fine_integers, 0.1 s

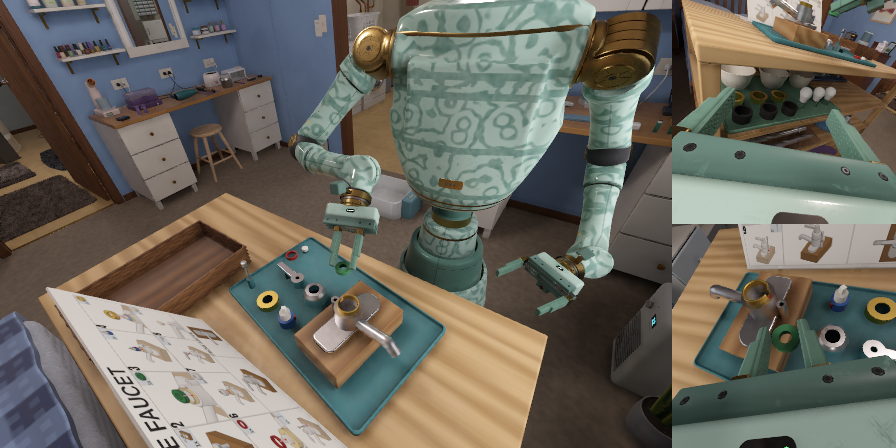R 484 -142 121, 81 15 -57, 18 -98 -1, 33. L 270 210 -26, 74 -67 -7, -67 -74 6, 110. Base. Camera 867 89 567, -67 -42 -61, -47 88 -8
48378,-14206,12145,-26953,-2424,-14087,3258,26982,21005,-2611,18668,-6573,17018,11000,0,0,0

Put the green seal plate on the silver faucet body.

51932,-11772,15048,-26924,-2538,-14057,3009,26971,21010,-2614,18664,-6575,17017,11000,0,-6,0
